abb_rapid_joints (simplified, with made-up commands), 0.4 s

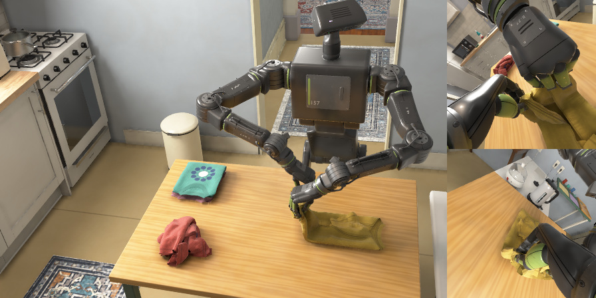R joints 88 39 -103 111 97 -45 -24, 389 -45 126, 0 -6 -100, 0 100 -6, 2, tips 13 34 125, 17 51 125, 4 51 125, -12 48 122, -28 49 110. L joints 73 22 -80 79 101 -56 -42, 498 -34 127, -1 -8 -100, -1 100 -8, 2, tips 15 -39 125, 21 -58 125, 4 -54 127, -12 -48 121, -28 -50 110. Torso joints 448. Base. Camera 1864 208 1352, -77 -28 -56, -29 95 -9
T_ROB_R: MoveAbsJ [88.3,39.2,-103.1,111.2,96.8,-45.5,-24.0], v10, fine, tool0;
T_ROB_R: g_MoveTo 1.9;
T_ROB_R: Set_thumb [12.9,34.1,125.1];
T_ROB_R: Set_index [16.9,50.6,125.4];
T_ROB_R: Set_middle [4.4,51.4,125.1];
T_ROB_R: Set_ring [-12.5,48.2,122.4];
T_ROB_R: Set_little [-28.0,48.7,109.6];
T_ROB_L: MoveAbsJ [73.0,21.7,-80.5,78.7,100.9,-56.4,-41.8], v10, fine, tool0;
T_ROB_L: g_MoveTo 1.6;
T_ROB_L: Set_thumb [15.1,-39.4,124.9];
T_ROB_L: Set_index [21.3,-57.9,125.5];
T_ROB_L: Set_middle [3.8,-54.1,126.8];
T_ROB_L: Set_ring [-12.3,-48.3,121.3];
T_ROB_L: Set_little [-28.0,-50.4,109.6];
Set_torso [448.1];
Set_base [0.0,0.0,0.0];

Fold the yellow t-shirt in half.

T_ROB_R: MoveAbsJ [92.1,25.7,-102.8,106.8,94.1,-48.3,-11.8], v200, fine, tool0;
T_ROB_R: g_MoveTo 0.0;
T_ROB_R: Set_thumb [17.5,60.3,115.4];
T_ROB_R: Set_index [19.1,35.6,119.7];
T_ROB_R: Set_middle [4.9,45.4,122.6];
T_ROB_R: Set_ring [-12.3,47.1,121.9];
T_ROB_R: Set_little [-27.9,48.6,109.6];
T_ROB_L: MoveAbsJ [70.8,32.7,-75.7,84.7,106.7,-58.8,-48.3], v200, fine, tool0;
T_ROB_L: g_MoveTo 0.0;
T_ROB_L: Set_thumb [18.0,-64.2,114.4];
T_ROB_L: Set_index [20.3,-45.7,120.8];
T_ROB_L: Set_middle [4.3,-43.9,121.6];
T_ROB_L: Set_ring [-12.3,-47.9,121.2];
Set_torso [448.9];
Set_base [0.1,0.1,0.0];
